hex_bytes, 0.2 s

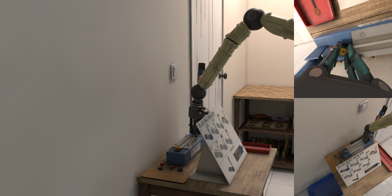R 256 593 1985, -7 99 12, -83 1 -55, 20. Base. Camera 691, -1 19 98, 100 3 0

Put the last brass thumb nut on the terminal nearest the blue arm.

7DF80680B88B810BE7DA4801800803
